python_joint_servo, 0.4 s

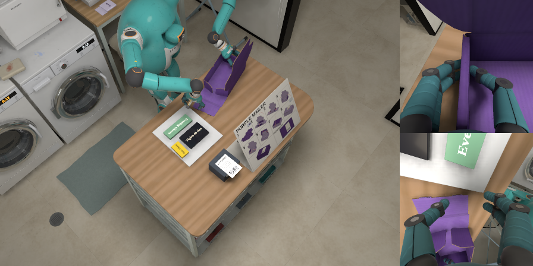R joints 104 76 -107 100 -62 72 31, 416 -296 951, -20 11 -97, -98 -6 19, 64, tips 0 -41 146, 12 40 146, -12 39 147. L joints 91 48 -99 119 -152 78 15, 517 116 910, 75 5 -66, -2 -99 -10, 5, tips 0 13 144, 12 -10 145, -12 -9 145. Torso joints 483. Base. Camera 1010 -1207 2575, -26 41 -87, 88 47 -4
right.servo_j([1.819, 1.329, -1.865, 1.745, -1.085, 1.265, 0.547])
right.gripper.move(0.064)
right.move_thumb(0.000, -0.041, 0.146)
right.move_index(0.012, 0.040, 0.146)
right.move_middle(-0.012, 0.039, 0.147)
left.servo_j([1.589, 0.841, -1.732, 2.079, -2.647, 1.357, 0.268])
left.gripper.move(0.005)
left.move_thumb(0.000, 0.013, 0.144)
left.move_index(0.012, -0.010, 0.145)
left.move_middle(-0.012, -0.009, 0.145)
torso.move(0.483)
base.move(0.000, 0.000, 0.000)

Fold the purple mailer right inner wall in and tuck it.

right.servo_j([1.818, 1.325, -1.862, 1.736, -1.086, 1.263, 0.543])
left.servo_j([1.569, 0.802, -1.753, 2.055, -2.699, 1.401, 0.300])
left.gripper.move(0.000)
left.move_thumb(0.000, 0.006, 0.142)
left.move_index(0.012, -0.005, 0.144)
left.move_middle(-0.012, -0.005, 0.143)
torso.move(0.482)
